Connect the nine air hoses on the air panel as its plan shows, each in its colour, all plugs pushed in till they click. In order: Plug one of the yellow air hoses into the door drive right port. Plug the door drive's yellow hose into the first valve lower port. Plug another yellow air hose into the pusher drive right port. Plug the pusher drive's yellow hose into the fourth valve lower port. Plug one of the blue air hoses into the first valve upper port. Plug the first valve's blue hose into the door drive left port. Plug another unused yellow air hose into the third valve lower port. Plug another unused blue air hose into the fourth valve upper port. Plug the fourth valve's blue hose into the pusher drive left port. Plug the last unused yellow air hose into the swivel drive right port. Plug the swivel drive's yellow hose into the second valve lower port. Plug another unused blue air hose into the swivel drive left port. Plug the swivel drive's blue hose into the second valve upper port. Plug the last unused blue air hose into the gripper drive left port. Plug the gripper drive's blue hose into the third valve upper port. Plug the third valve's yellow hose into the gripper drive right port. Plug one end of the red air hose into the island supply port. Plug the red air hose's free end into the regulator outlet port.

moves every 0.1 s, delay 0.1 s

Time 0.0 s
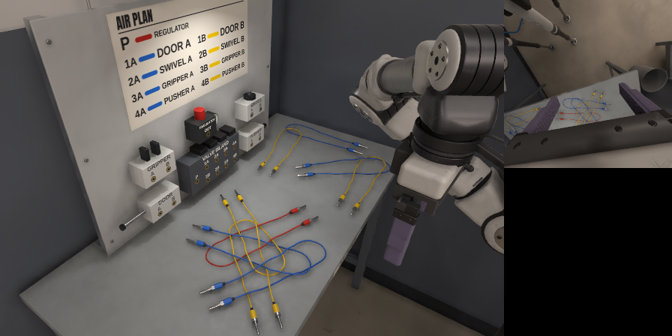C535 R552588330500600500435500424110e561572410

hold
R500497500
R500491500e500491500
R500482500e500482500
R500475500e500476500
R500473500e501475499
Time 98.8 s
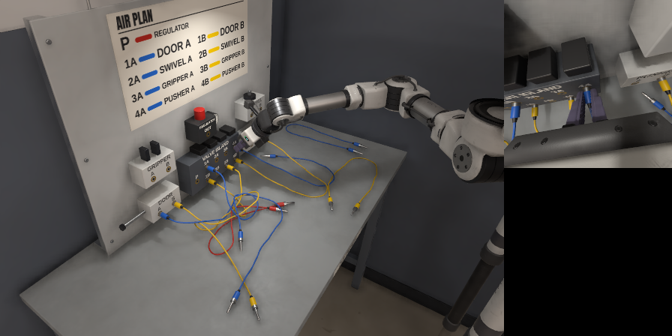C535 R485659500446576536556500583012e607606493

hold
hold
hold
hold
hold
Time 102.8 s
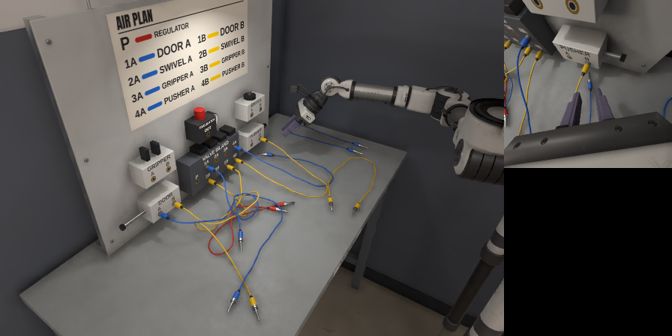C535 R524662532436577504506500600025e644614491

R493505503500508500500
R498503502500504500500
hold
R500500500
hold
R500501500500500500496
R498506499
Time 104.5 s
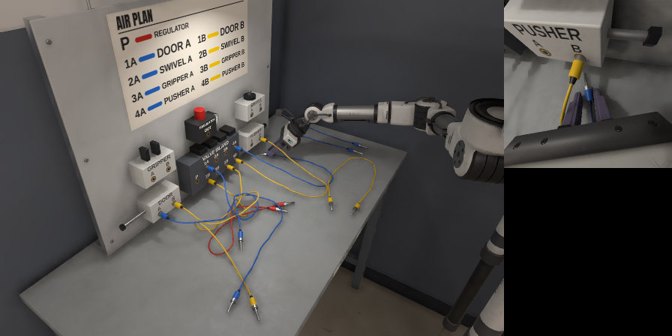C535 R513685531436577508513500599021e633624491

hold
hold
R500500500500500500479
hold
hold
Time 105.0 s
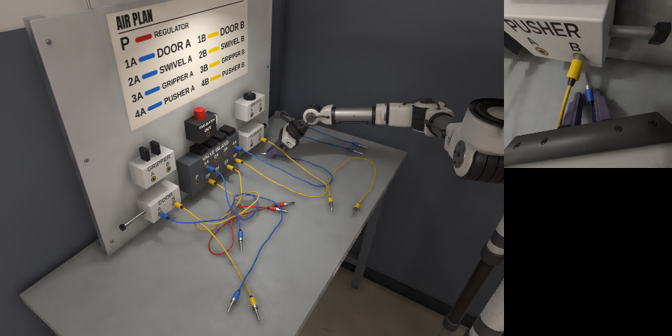C535 R513686531436576509513500599021e633624491

hold
hold
hold
hold
hold
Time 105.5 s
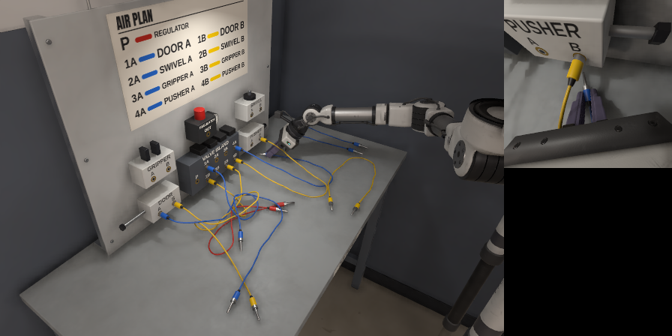C535 R513686531436576509513500599012e633624491

hold
hold
hold
hold
hold
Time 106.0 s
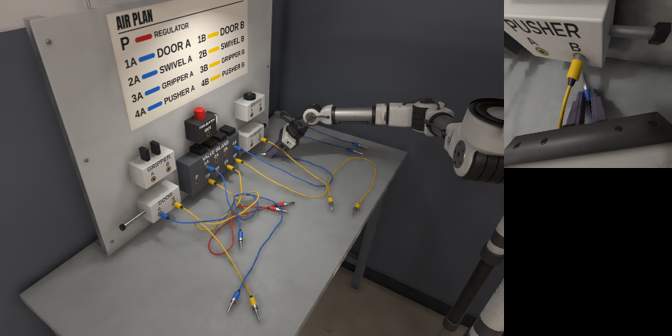C535 R513686531436576509513500599012e633624491

R504498497
R510496494
R519492488
R525487483500501500500
R528480481500503500500
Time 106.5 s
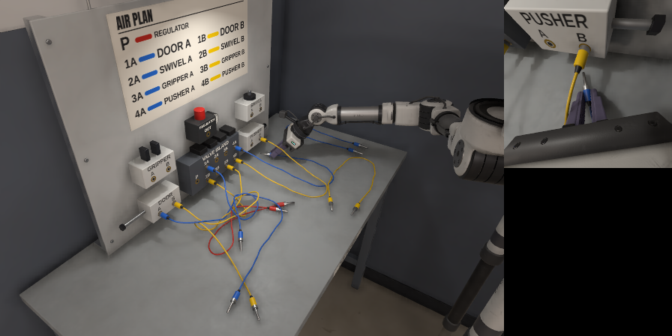C535 R519683527436576509514500599012e641622491

R526474481500505500500
R519465485500509500500
R510460489500513500500
R496463489500515500500e500479502
R483472485500516500500e487489505
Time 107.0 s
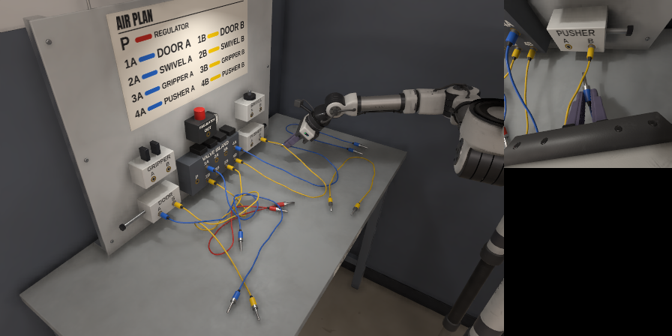C535 R527666519439576521532500595012e652610489

R472488483500516501500e473499508
R468503483500516501500
R470516489500513500500
R474519498500510500500
R482517503500506500500
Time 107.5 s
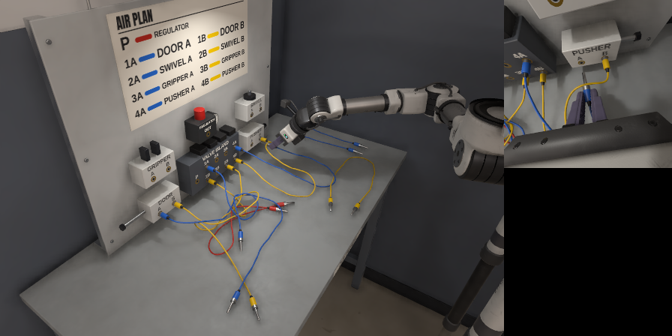C535 R513667513445576535554500584012e636613493

R489511505
R495505504
hold
hold
hold
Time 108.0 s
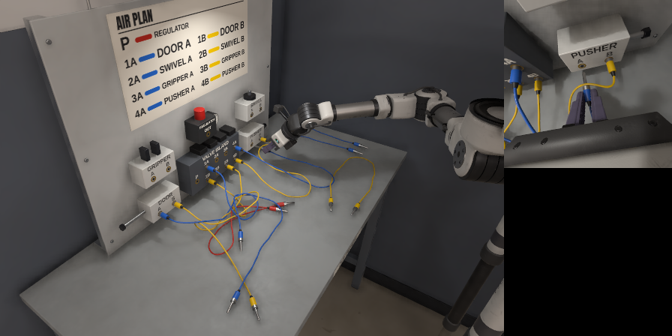C535 R510670514446576536555500583012e632616493

hold
hold
hold
R500504500
R500509500
R500517500
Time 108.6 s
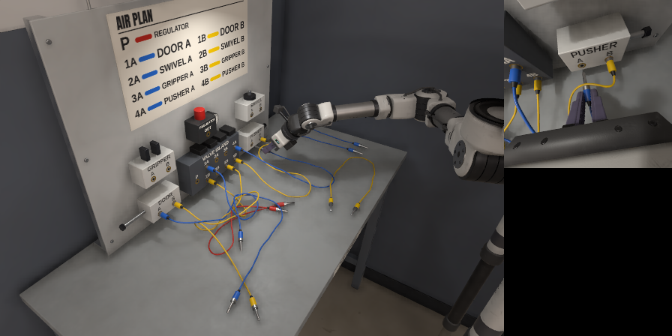C535 R510672515446576536555500583012e632617493

R500522500
R500519500
R500513500
R500507500
hold
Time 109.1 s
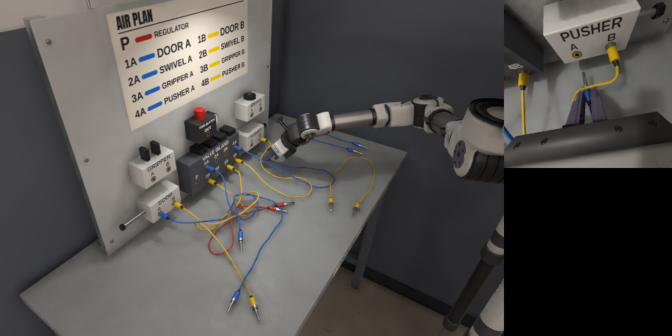C535 R510680515446576536555500583012e632622492

hold
hold
R500495500
R499490501
R498483501
R497479502
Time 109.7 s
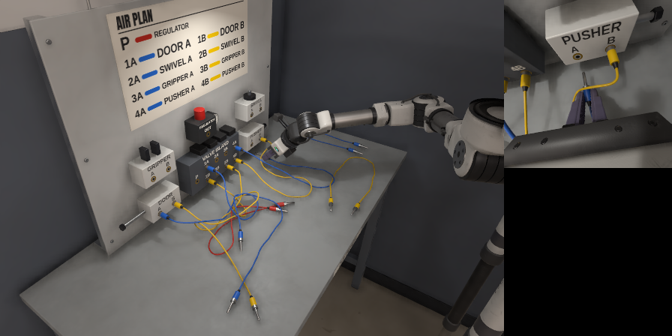C535 R509675515446576536555500583012e631620493

R498481501e499487502
R498487501e498488502
R499494501e499494501
hold
hold
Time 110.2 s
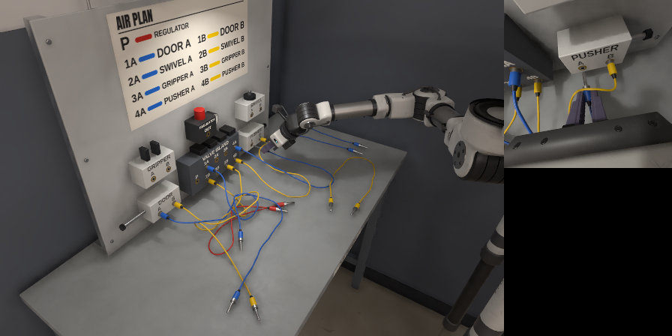C535 R508670515446576536555500583012e631615493

R500500500
hold
R498499501
R496499502
R493499504
R491500506
R489500507
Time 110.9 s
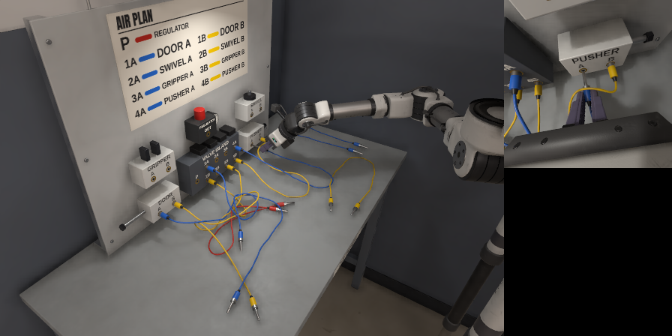C535 R506670517446576536555500583012e628615493

R488500508
R488500509
R486500510
R487500510
R487500510
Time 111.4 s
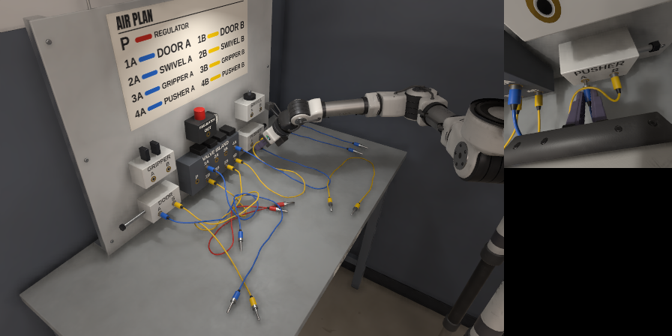C535 R501670520447577536555500583013e623615494

R491501507
R495501505501500502500
hold
hold
R499501502501500501500
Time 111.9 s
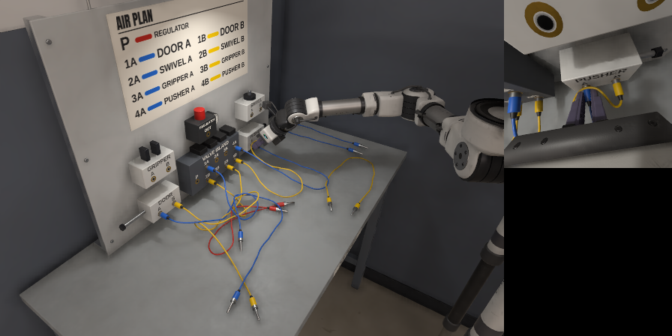C535 R500670520446577536555500583012e622615494

R502500499500500500500
hold
R502500499
hold
hold
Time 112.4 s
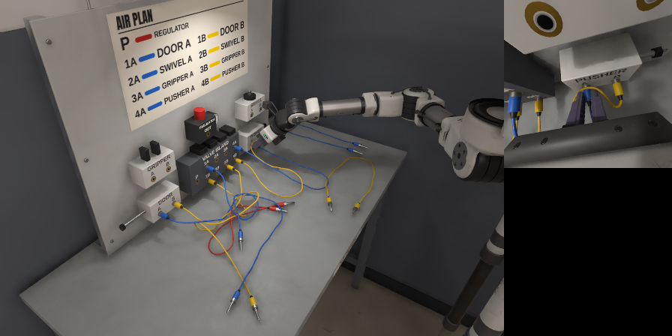C535 R500670520446576536555500583012e623615494

R500500500500500500500
hold
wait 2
R501500500500500500514
R501500500500500500510
hold
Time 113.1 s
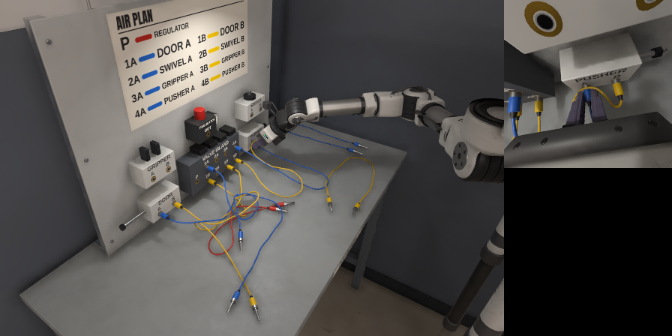C535 R500670520446576536555500583013e623615494

hold
hold
hold
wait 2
R501498499
R504495497
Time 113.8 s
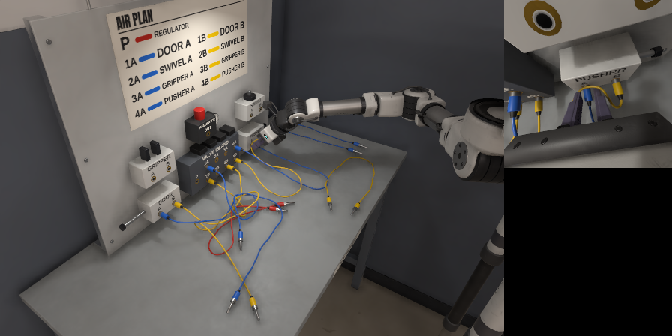C535 R501670520446576536555500583022e623615494

R509490494500498500503
R516484489500494499503
R524478483500490499503
R532475476499484499497
R537476472499479498500
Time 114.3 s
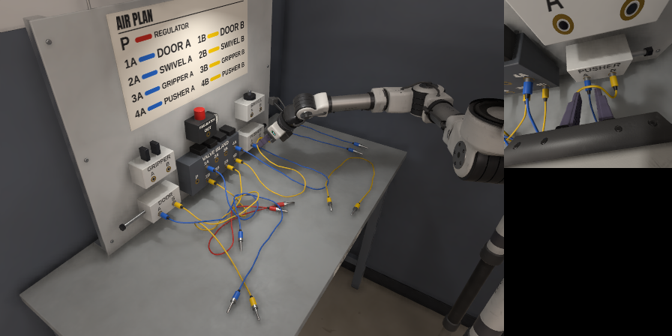C535 R509662515443577530547500588025e635609493

R541482469499476498500
R544490466499474498500
R546499465499474498500
R546506465500473497500
R547512465500473497500
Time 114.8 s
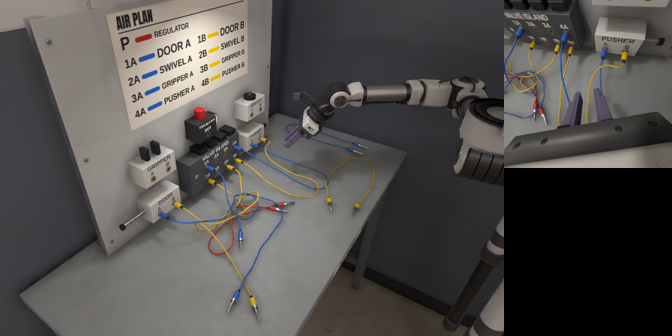C535 R533657497440580501501499600023e659607486

R547514465500473498500
R548515465500474498500
R549515465500473497500
R549516465500473497500
R549517466500473497500
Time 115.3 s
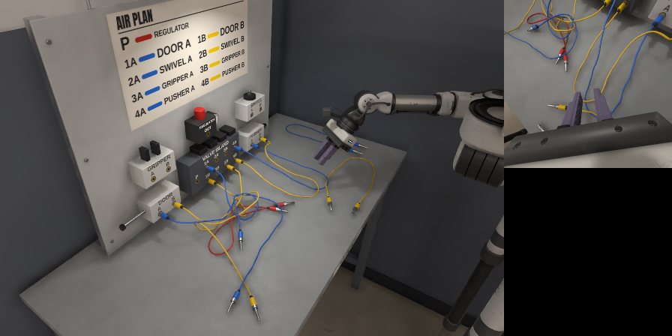C535 R556663481447582478460499592023e678613475

R548518467501474498500
R546519469501475498500
R540520473501477498500
R532518478501480498500
R521515486501486498500
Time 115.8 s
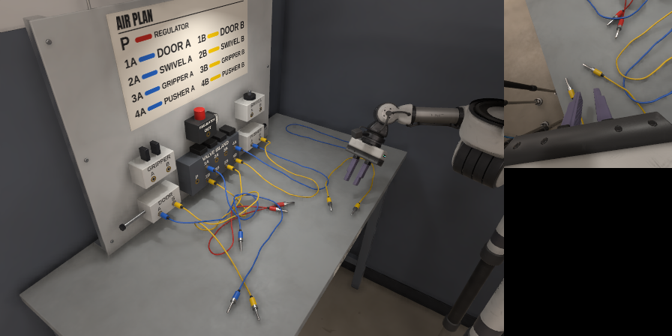C535 R579673466463584460426499567023e688616465

R512510492500492499500
R505505497
hold
hold
hold
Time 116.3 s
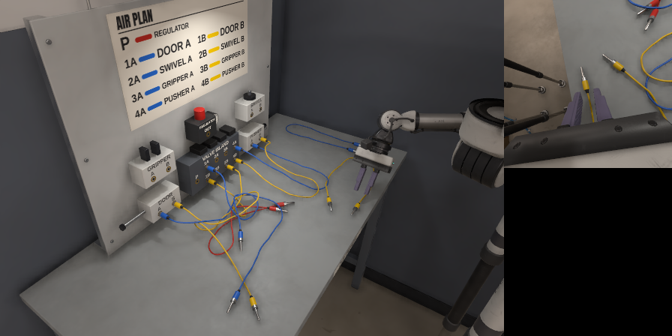C535 R583676463468585457419500559023e689617464

hold
hold
hold
hold
hold
